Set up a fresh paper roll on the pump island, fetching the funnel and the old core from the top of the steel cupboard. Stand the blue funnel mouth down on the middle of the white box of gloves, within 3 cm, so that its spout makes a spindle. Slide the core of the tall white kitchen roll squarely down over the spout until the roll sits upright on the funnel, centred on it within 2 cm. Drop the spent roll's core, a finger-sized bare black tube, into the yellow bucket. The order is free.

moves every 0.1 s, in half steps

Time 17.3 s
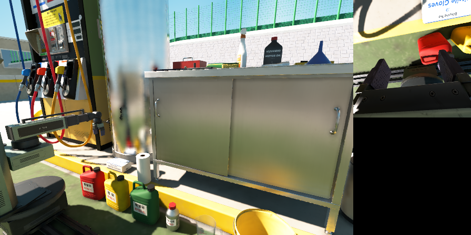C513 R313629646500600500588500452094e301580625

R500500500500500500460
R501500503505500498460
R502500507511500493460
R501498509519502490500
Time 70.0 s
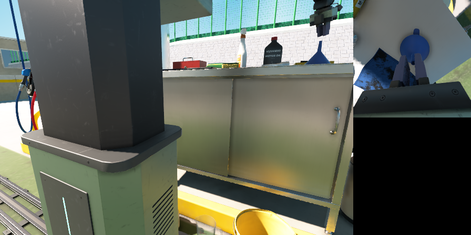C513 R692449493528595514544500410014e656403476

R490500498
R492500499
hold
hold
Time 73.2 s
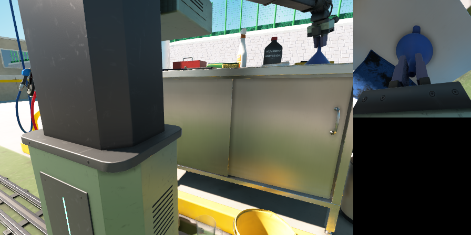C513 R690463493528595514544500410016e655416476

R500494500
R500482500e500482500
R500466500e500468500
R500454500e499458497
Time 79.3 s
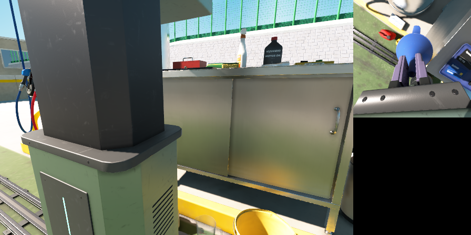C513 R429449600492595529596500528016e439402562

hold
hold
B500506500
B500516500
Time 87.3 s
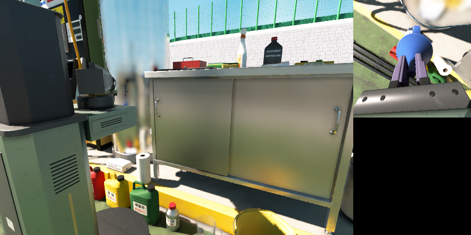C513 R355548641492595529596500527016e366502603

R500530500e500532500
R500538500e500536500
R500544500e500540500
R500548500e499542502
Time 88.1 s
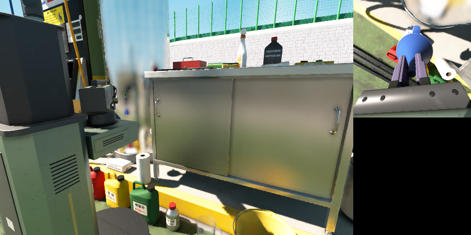C513 R355567641492596528596500527016e366520603

R500554500e500542500
R500554500e500542500
R500556500e499542502
R500556500e500542500
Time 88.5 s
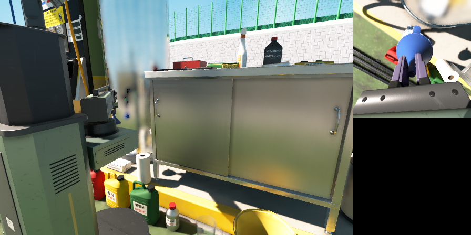C513 R355577641492596528596500527016e365530603

R500556500e500542500
R500556500e500542500
R500552500e501542498
R500554500e501542498
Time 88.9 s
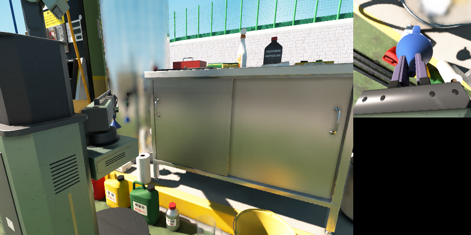C513 R355587641492596528596500527016e365540603

R501554498e500542500
R500556500e500542500
R500556500e499542502
R500556500e499542502
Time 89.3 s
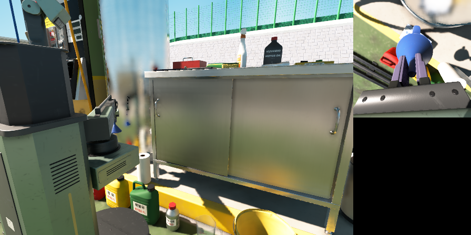C513 R355597641492596528596500527016e365550603

R500552500e500542500
R500554500e500542500
R500554500e500542500
R500554500e500542500
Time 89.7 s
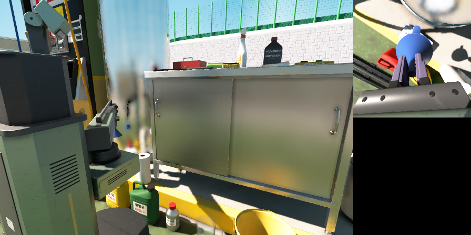C513 R355607641492596528596500527016e365560603

R500556500e499542502
R500554500e500542500
R500554500e500542500
R500554500e500542500
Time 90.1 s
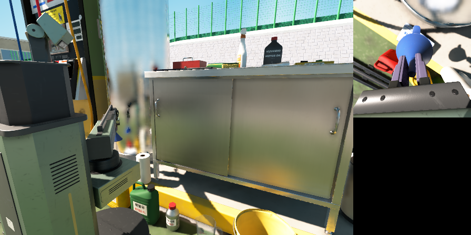C513 R355617641492596528596500527016e365570603

R500554500e500542500
R500554500e500542500
R500554500e500542500
R500554500e500542500
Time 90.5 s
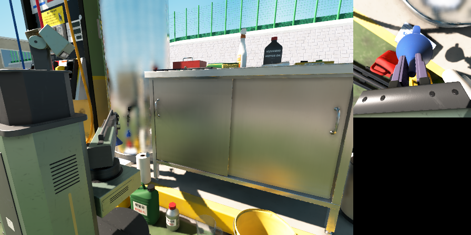C513 R355627641492596528596500527016e365580603

R500554500e500542500
R500554500e500542500
R500552500e500542500
R500546500e501542498
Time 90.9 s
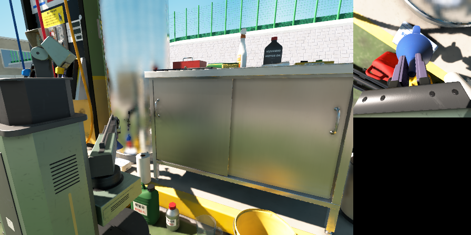C513 R355635641492596528596500527016e366590603

R500538500e501540496
R500528500e501528498
R500516500e500518500
R500510500e500510500
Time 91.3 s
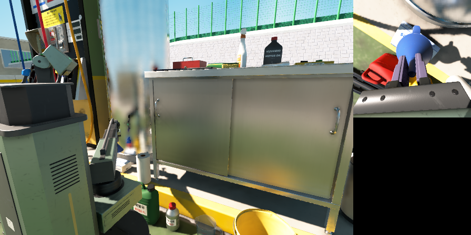C513 R355643641492595530596500527016e366597603

hold
hold
hold
R500504500
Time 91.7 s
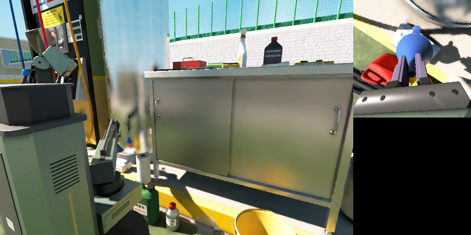C513 R355644641492595529596500527016e366597603

R500514500e500514500
R500528500e500528500
R500542500e499538502
R500554500e499544504
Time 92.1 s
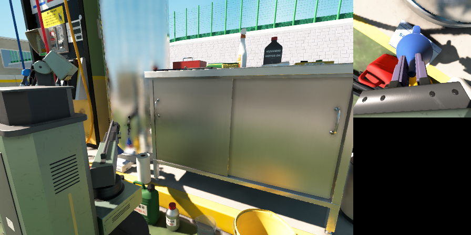C513 R355648641492595529596500527016e366603603

R500556500e499544504
R500554500e499542502
R500554500e500542500
R500554500e500542500
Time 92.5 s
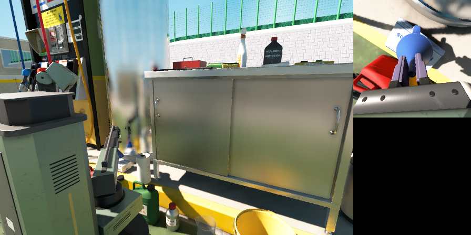C513 R355658641492596528596500527016e366613603

R500554500e500542500
R500552500e500542500
R498544499e499542496
R498530499e499532496
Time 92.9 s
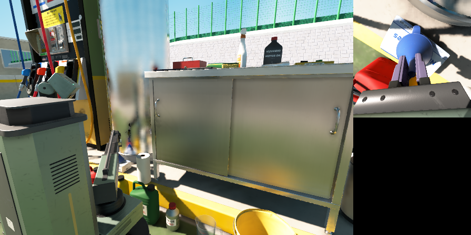C513 R355668641492595529596500527016e365623603

hold
hold
R502498501500500500539
hold
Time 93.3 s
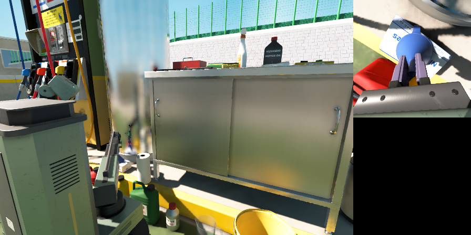C513 R355671641492595530596500527016e366625603

R500500500
hold
hold
hold
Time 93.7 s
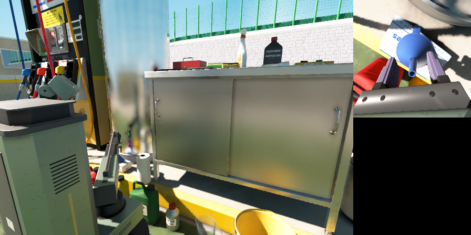C513 R355671641492595530596500527055e366625603

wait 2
R500498500
R500486500e500486500
R500470500e500470500
R500454500e501460498
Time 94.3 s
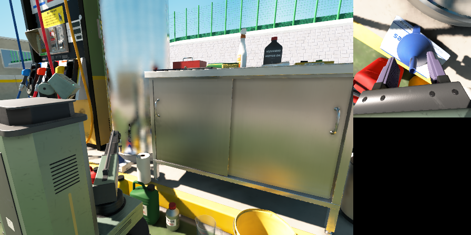C513 R355668641492595530596500527055e366621603

R500446500e501456496
R500444500e501456496
R500446500e501458498
R500454500e499458502
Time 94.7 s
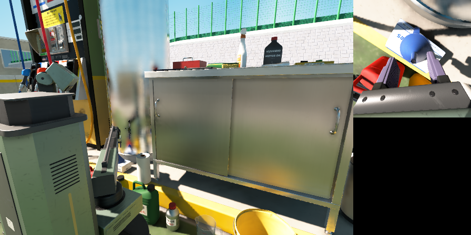C513 R355657641491595531596500527055e366611602

R500470500e499468504
hold
hold
hold
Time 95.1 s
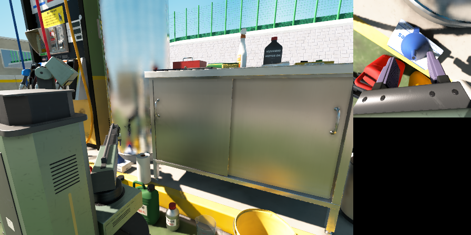C513 R355654641492595529596500527055e366607603

hold
hold
R510496489508500503500
R521490476518500504500
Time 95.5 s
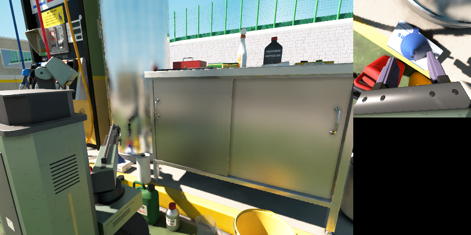C513 R357653639491594533596500527055e367607601

R535484462521500506500
R545484450521502507500
R557490436515506505500
R567496426506510500500
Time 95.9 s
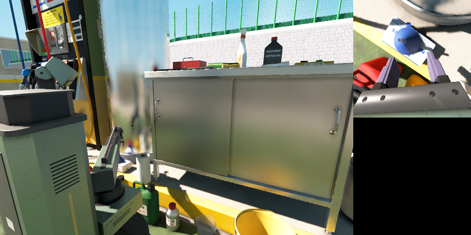C513 R368650627488588546597500524055e377607583

R571500421500512500500
R571500421500512500500
R571502421500512500500
R571502419498512499500
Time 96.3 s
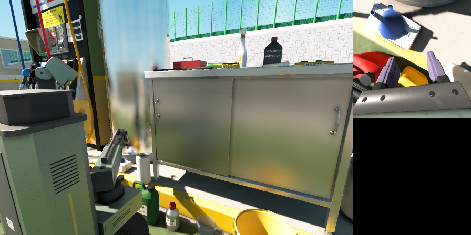C513 R384650609492588547599501515055e390607564

R571500419498510499500
R571500421500510500500
R569500421500512500500
R570502419499512497500
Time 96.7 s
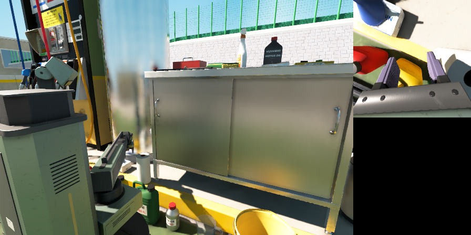C513 R399650591496588547600501507055e402607545

R571502419499510497500
R568500423500510500500
R561500431500510500500
R553502442498508499500
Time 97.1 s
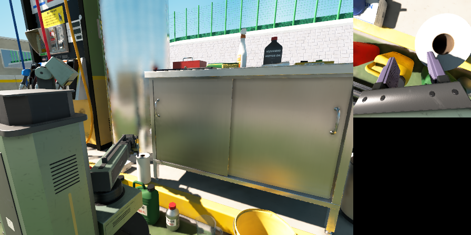C513 R412650576499588548600501500055e413607528

R539502457498506499500
R525500471
R514500486500502500500
hold
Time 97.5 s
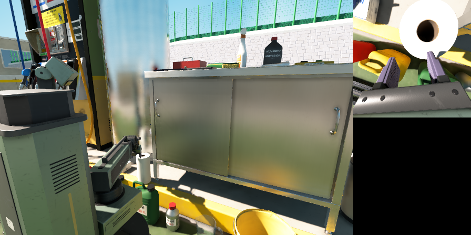C513 R419650569501588547600501497055e417607521

hold
R500502517
R502502535498502499500
R506502549
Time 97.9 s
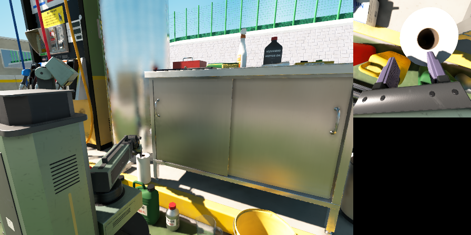C513 R419651573501588547600500497055e417607525

R506500555498500499500
R503500546498500499500
R503502529496500499500
R502506513489500500500
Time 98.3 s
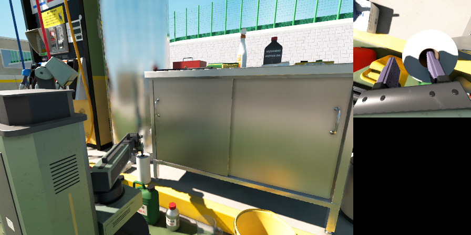C513 R420651582502590544600500496055e418607536

R501512504482500502500
R500514500478500501500
R499514497478500501500
R499512496480500501500
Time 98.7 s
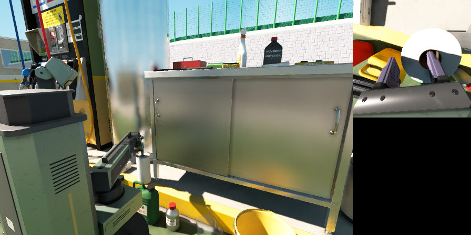C513 R420654582501596529600500496055e418607543

R500510494481500500500
R500508494481500500500
R499506497482500502500
R500506500480500501500
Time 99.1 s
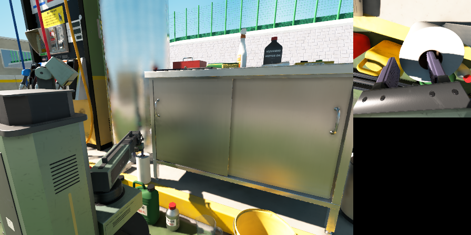C513 R420655581500599515600500496055e419607548

R500504500478500501500
R499502502480500501500
R499502502483500500500
R500500500489500500500
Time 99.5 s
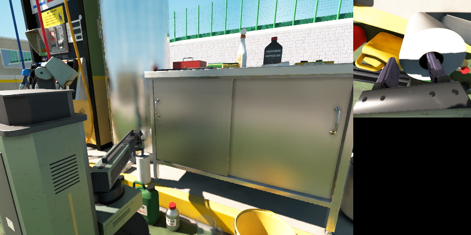C513 R420656582500600501600500497055e419607556

R500500500496500501500
hold
hold
R500502500
R500508500e500508500
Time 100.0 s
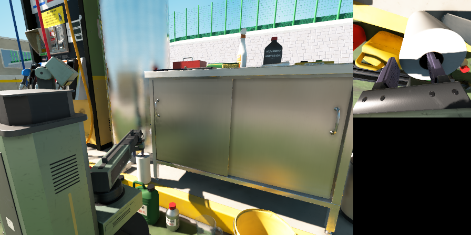C513 R420656582500600500600500497055e419607557

R500512500e500512500
R500508500e500508500
hold
R500500500
hold
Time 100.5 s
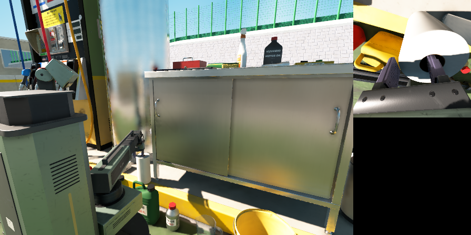C513 R420658582500600500600500497055e419609557

hold
R500500500500500500486
hold
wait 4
R500500500500500500494
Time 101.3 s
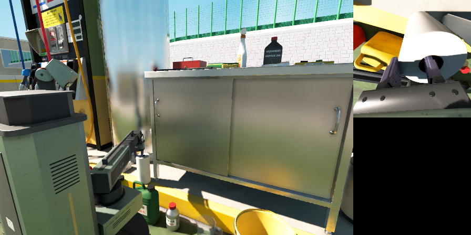C513 R420658582500600500600500497044e419609557

hold
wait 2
R500492500e500492500
R500480500e500480500
R500470500e500470500
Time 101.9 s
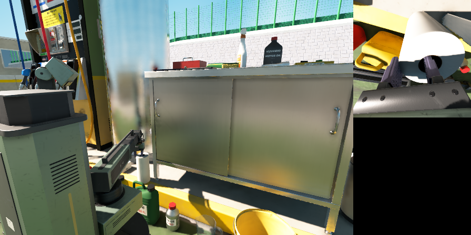C513 R420656582499600500600501497043e419607557

R500460500e498464499
R500450500e498458499
R500442500e498456499
R500442500e500458500
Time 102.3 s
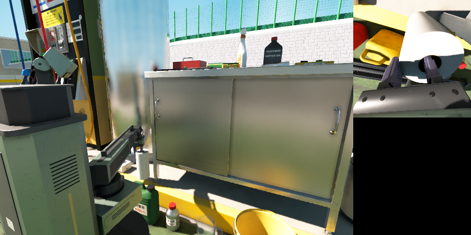C513 R420648582500600500600500497043e419598557

R500442500e500458500
R500444500e500458500
R500442500e500458500
R500442500501500498508e498458499
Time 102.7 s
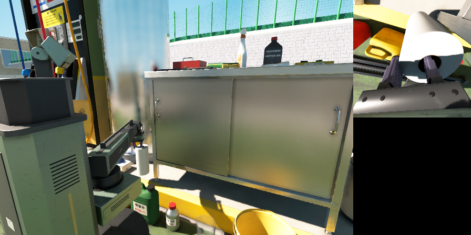C513 R420638582499600500600501497042e419588557

R500442500e500458500
R500444500e500458500
R500442500e501458503
R500444500e502458501
